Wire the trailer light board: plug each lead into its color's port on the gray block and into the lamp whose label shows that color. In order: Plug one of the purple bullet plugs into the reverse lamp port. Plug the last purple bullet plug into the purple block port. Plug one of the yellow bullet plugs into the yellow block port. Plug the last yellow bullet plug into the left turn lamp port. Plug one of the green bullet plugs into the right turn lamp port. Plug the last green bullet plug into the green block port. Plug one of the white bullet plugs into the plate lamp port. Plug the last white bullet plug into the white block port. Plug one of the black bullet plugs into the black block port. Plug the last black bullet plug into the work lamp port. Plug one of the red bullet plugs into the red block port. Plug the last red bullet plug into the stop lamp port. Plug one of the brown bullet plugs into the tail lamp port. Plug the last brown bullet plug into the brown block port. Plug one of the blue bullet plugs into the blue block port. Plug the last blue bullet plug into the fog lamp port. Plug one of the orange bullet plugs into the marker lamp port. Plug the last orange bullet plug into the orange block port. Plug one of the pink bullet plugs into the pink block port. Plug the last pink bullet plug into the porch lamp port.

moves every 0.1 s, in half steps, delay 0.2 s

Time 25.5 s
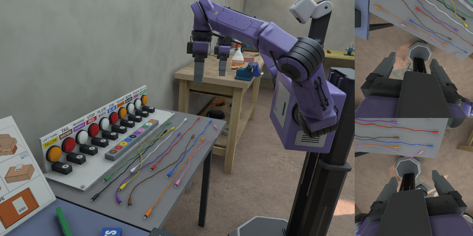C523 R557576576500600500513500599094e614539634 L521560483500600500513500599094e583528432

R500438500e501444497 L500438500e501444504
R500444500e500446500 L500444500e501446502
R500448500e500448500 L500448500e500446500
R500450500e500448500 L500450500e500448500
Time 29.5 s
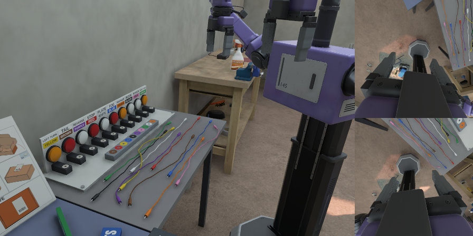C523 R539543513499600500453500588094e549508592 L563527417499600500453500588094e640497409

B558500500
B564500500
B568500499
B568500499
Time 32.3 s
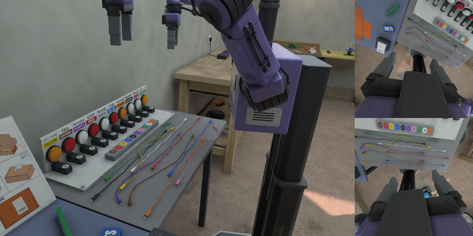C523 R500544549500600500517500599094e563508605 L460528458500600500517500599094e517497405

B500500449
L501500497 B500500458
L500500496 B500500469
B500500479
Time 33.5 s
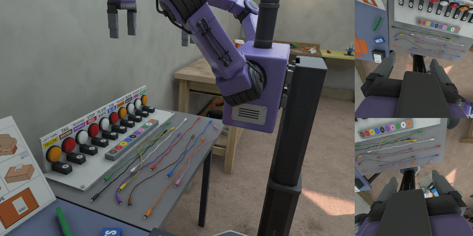C523 R515544565500600500538500593094e585508607 L457528485500600500538500593094e503497420

R495542493507478484460 L498548479489510489460
R495562491508470477463 L495570470485512484464
R491584488511464474500e440512493 L493596460482516481500e470532484
R491598487511462472500e429520493 L493612453481516479500e464542478
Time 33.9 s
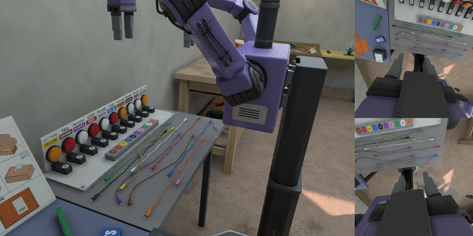C523 R515548565505600503530496595031e581507606 L457533484504600496541502591027e501499419

R490608485511462472500e422526492 L494622451483518479500e461548476
R489610483511462472500e418528487 L496624450483516479500e462548480
R489610483511462474500e416532483 L496626450481516479500e464550484
R490610485511462474500e415538479 L498626449481516479500e464552490
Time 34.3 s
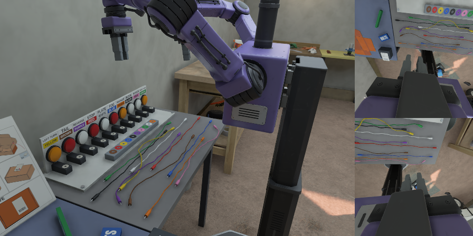C523 R513565563520597512507487599018e568511605 L456551476515598485550506586018e495506415

R490610485511460474500e415544475 L497626452481516479500e464554495
R488610485511460472500e414550471 L497624452481516479500e463556499
R488610485511460472500e414556467 L495626453481516479500e463558504
R488610485511462474500e417562461 L495626453481518479500e464560507
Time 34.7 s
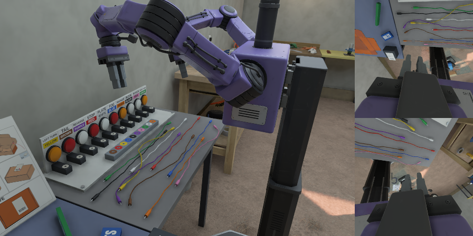C523 R511583560531592524482481596018e554518601 L455573468525593473559508581018e489515414

R490610485511462474500e421566457 L495626453483518479500e465562514
R490610485511462474500e426572453 L495626455482516481500e466564517
R490610485511460474500e431578449 L496626456482516481500e467568521
R489610487511460474500e436582445 L496628456482516481500e468574527
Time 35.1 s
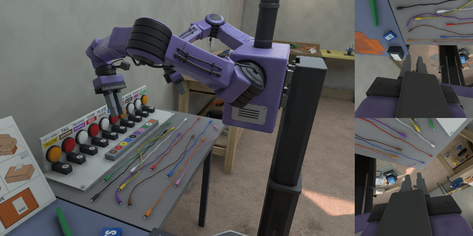C523 R509602557539584538457479588018e540529593 L454594460533586460568508573018e482526416

R489610487511460472500e444588442 L496628456481518479500e470578533
R489610487511462472500e451592440 L495628459481516479500e474582538
R491610487511462474500e458596437 L496626461482516481500e476588544
R489608489510462475500e469596437 L495624465484516480500e482592548
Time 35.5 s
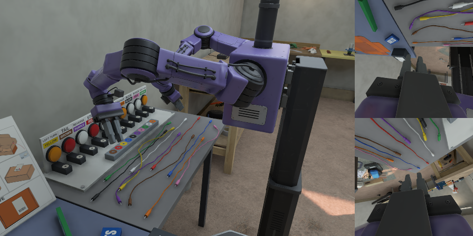C523 R507621555541574553435483574018e529544583 L453616452538576448575507565018e477539422

R492598490510460475500e476594437 L497614471484518480500e488590552
R493586492510460475500 L497602475484518480500
R494572496510462475500 L498584484483516483500
R495556498510466477500 L498568490485514484500
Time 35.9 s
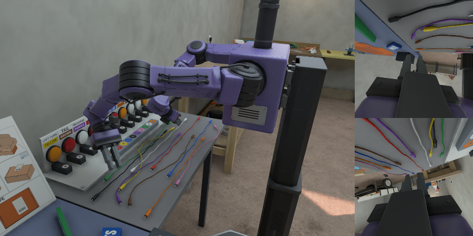C523 R505639553539564567418491557018e525559572 L452637446542565437582504557018e474554431

R496540500507474484500 L499548496489512489500
R498526501505484490500 L499532498493508492500
R500514500
hold
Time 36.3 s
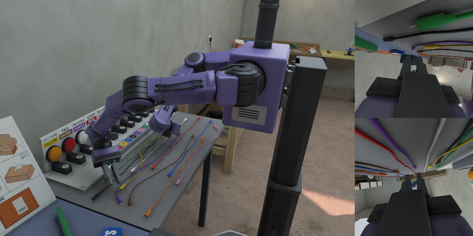C523 R504648553533555577408499540018e524568565 L452648444542556428586500551018e475564439

hold
R500500500
hold
hold
R508500521 L509502484
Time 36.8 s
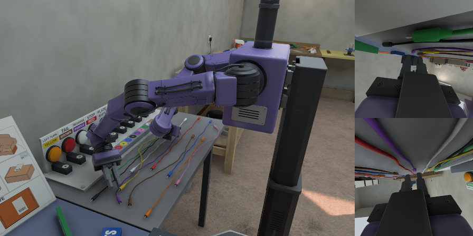C523 R504650553532554577408500538018e524568565 L452649444542554427587500550018e475565440

R515504539e505486530 L517504468500502500500
R522512556 L523514455
R522522556 L523522455500502500500e502504456
R517526543 L517528466
R510524526 L509524479
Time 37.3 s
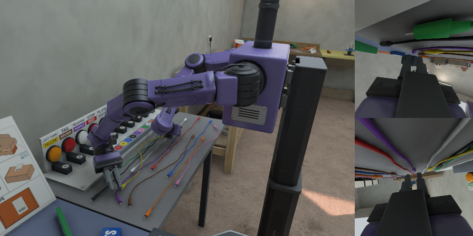C523 R507651559532554577408500538018e525567571 L455651439541554427587500549018e475564434

R504516511 L503516490
hold
L502502499
R499504503500500500482 L501500502500500500482
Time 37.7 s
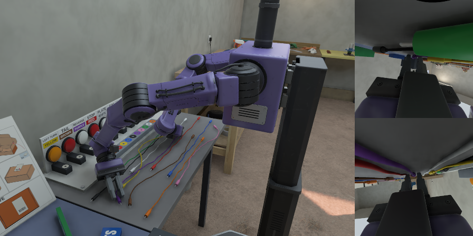C523 R508654563533554577408500539018e526569573 L456654435541554427587500549018e476566433

hold
hold
hold
L498500501
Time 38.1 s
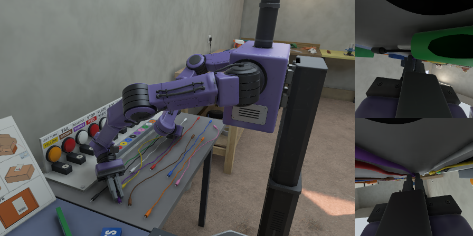C523 R508654563533554577408501539010e526569573 L457655435541554427587500549010e476566433

hold
hold
hold
hold
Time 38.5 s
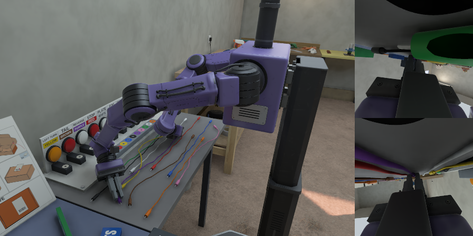C523 R508654563533554577408501539010e526569573 L457655435541554427587500549008e476566433

hold
L499500503
hold
hold
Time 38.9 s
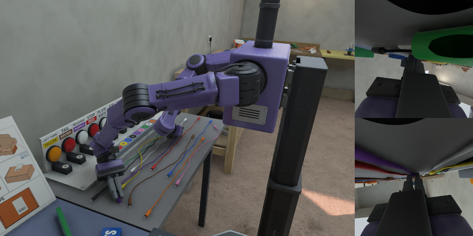C523 R508654563533554577408501539010e526569573 L457655435541555427587500549008e476566432

R498498501497500503500 L497492503503500501500
R497488499494504507500 L494482507506502504500
R492470497489508515500 L491462514516502509500
R489452489483514524500e510454548 L488444524525500514500
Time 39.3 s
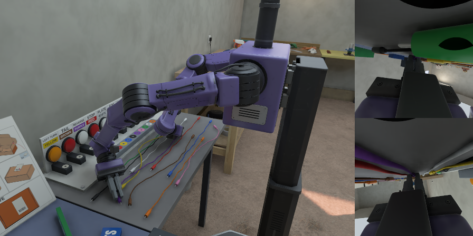C523 R508654563532556577408500539010e527568574 L456654436540556427587500548008e475565432

R481436484477518530500e517444560 L480426538534500517500
R475426480472520532500e523444564 L473418551537500518500
R464422480472522532500 L464418563538500520500e508446454
R456424481472522534500 L459424572538500520500e511456462
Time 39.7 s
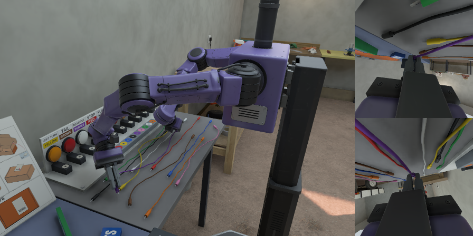C523 R505644561529569566413491548010e529560582 L453643441534571438588500548008e476554422

R449430479472522534500 L456430575538500520500e508470471
R446432478471522535500 L454436576538500520500
R442436477471522535500 L454442580538500520500
R439442481471520535500 L452448581538500520500
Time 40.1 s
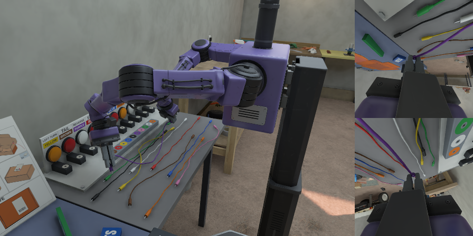C523 R497632557521584550422483561010e533552591 L446630454525586455588500548008e477547417

R436448480472520534500 L451452583540502521500
R433452481472520534500e521498526 L449456584540502521500
R430456480472522534500e520502524 L448462587540500521500
R428460481471522535500e520510524 L448466587538500522500
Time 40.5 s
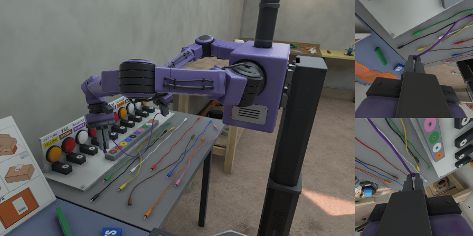C523 R487622554508594533434480572010e537549596 L437622468513596476588499547008e478545416

R426466481471522535500e516512520 L448472589538500522500
R424474482471520537500e513518516 L448478589538502522500
R424486482471520537500e511526511 L448484589540502521500e497520508
R424498482471520537500 L447492589540500521500
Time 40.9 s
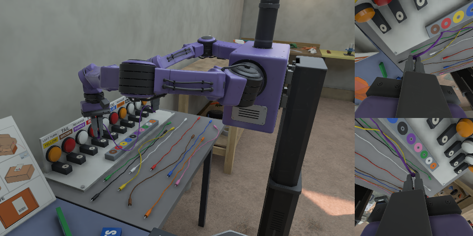C523 R475616550492598517448481584010e539551599 L428617482501600498588500547008e477545418

R429520482471520535500 L448506587540500521500
R437538486471520535500 L450520586540500521500
R454562492471520535500 L456544575540500521500
R473576496473520536500e538568526 L464566561538500522500
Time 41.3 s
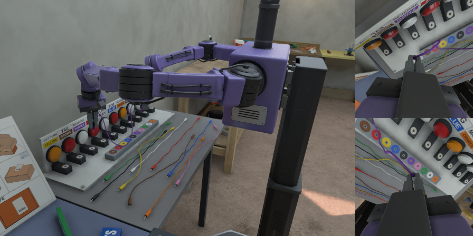C523 R462618547473596502462487592010e541556600 L419616497490597521589500546008e476549421

R490582497473520536500 L476584539538500520500e506564483
R500578500474520533500 L488590520535500519500e511566472
R504568500480514525500 L498586505527500515500e513560472
R504556500487510516500 L500570500519500510500
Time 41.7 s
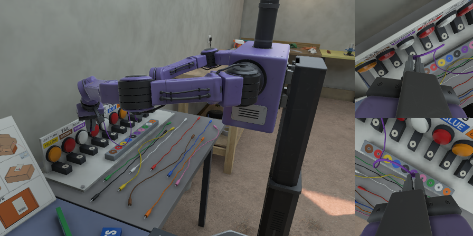C523 R458630547454588492476496597010e547567604 L414628506479589541589500546008e476559419

R504542499 L502552499
R502528499497502503500 L502534499
L502518499501500502500
hold
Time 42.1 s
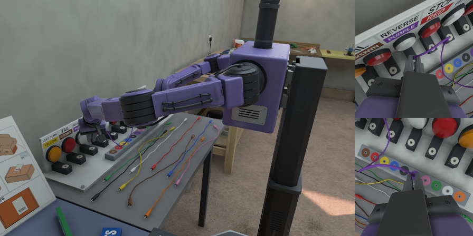C523 R459638547447584489480500598010e550573606 L414638506475584548589500546008e478564418

hold
hold
hold
hold
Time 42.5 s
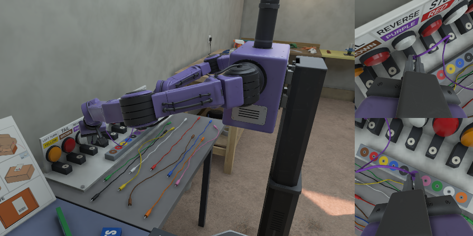C523 R459639547447584489480500598010e551573606 L414639506475584548589500546008e478565418

hold
hold
L502500499
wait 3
R502508499 L502506499
R502514499 L504514499
R502518499 L504518499
R500516500 L502516499
R500514500 L500514500
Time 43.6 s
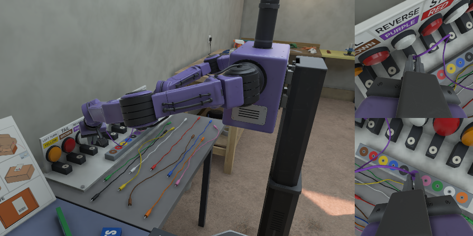C523 R459640547447584489480500598010e551574605 L415641505475584548589500546008e478565418

R501514502 L500514500
R501510502
hold
hold
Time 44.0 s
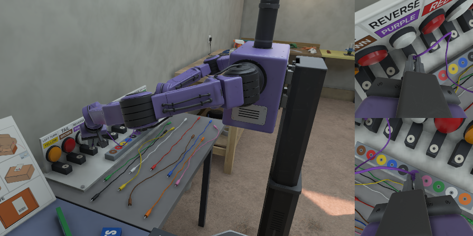C523 R459642547446584489480500598010e550574605 L415643506474584548589501546008e478566418

hold
R500506500
hold
hold
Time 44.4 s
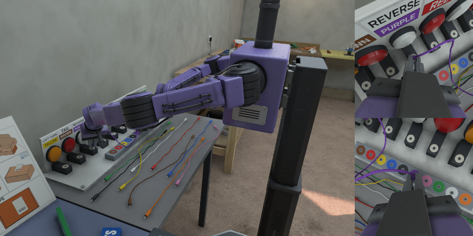C523 R459643547446584489480500598010e551574605 L415643506474583549589501546008e478566418

hold
hold
hold
R500524500500500496500 L500524500497502497500
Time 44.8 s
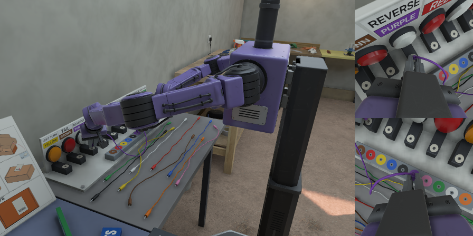C523 R459643547446584489480500598010e550575605 L415643506474583549589501546008e478566418

R500540500502500493500 L500540500494502496500
R498548501 L500550500
R498550501501500491500 L500550500494500496500
R498546501500500489500 L500548500492500495500
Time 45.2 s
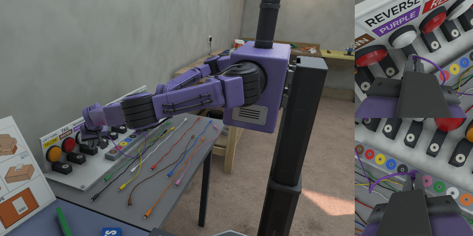C523 R459644547447584490480499598010e550575604 L415644506474584548589501546008e478567420

R498546501501500487500 L499546503490500491500
R498548501502500482500 L499546503487502490500
R498548501501500480500 L499546503485502489500
Re490514485 L499546503488502492500
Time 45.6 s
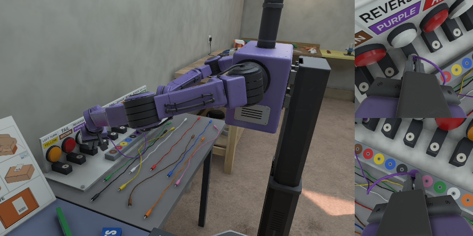C523 R459645547446583490480499598010e549575603 L415645506474584548589501546008e477568421

R498544501499500487500 L498542501493502492500e502516510
R498522501499498496500 L500520500499502496500e505510490
R500500500498498501500 L500498500504502499500
R500494500498498501500 L500492500504502500500
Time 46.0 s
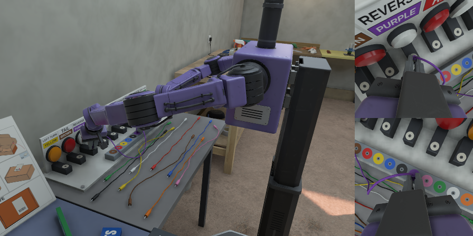C523 R459645547448585490480499598010e549576603 L415645506475585546589501546008e478568421

hold
R500492500
hold
hold
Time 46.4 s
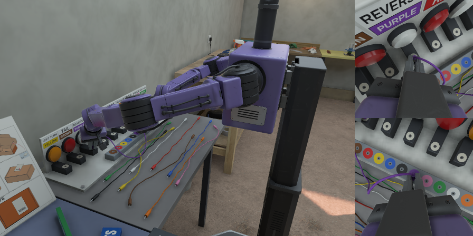C523 R459645547448585489479500598010e550575604 L415645505476584548589500545008e478568419

R500494500499502503510 L502492499503500501510
R500494500499502503508
L503498497
hold
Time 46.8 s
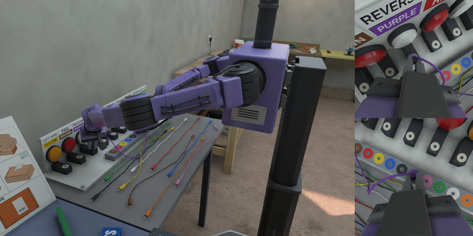C523 R459644547447584489480500598020e550575604 L415644506475584549589500545018e478567418

R501500502 L499500498
R504496500 L502496495
R511486502503498497500 L506484489496500500500
R519476504505494492500 L514472480489504500500
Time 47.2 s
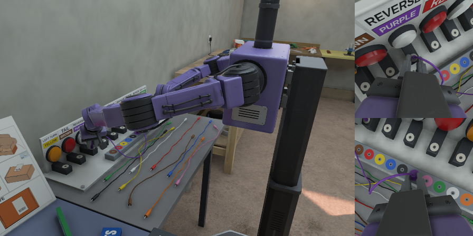C523 R459644547447584489480500598018e551575605 L415644505475584549589500545018e478567418

R524466508511492485500 L518460469478508500500
R530458512517488476500 L528454461468514500500
R538454515521486471500 L535450452461516498500
R543452518521482466500e485456499 L542452447456518498500
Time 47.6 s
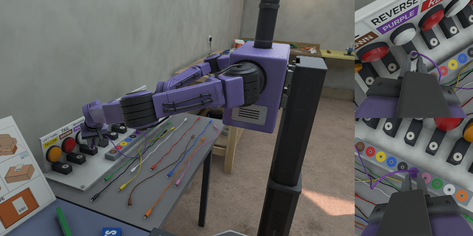C523 R462640548452587491477498597018e550570606 L417639502476587543590503543018e478562415

R547456521521482466500 L547456443456520498500
R550458524522482464500 L551462444454520498500e502464489
R551464527523482465500 L555468442454520498500
R550470530522484464500 L556474444454518498500
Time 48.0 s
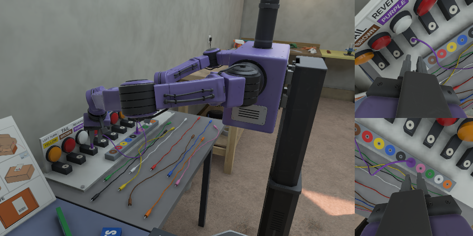C523 R469632551469595498467491594018e548563606 L424631493480595523594512531018e478554412

R552478534523484465500 L558482444454518498500
R552484536522484464500e486474491 L559488443454520498500
R554492539523482465500e488478492 L562494444454520498500
R551502538523482465500e487486490 L562500444454520498500
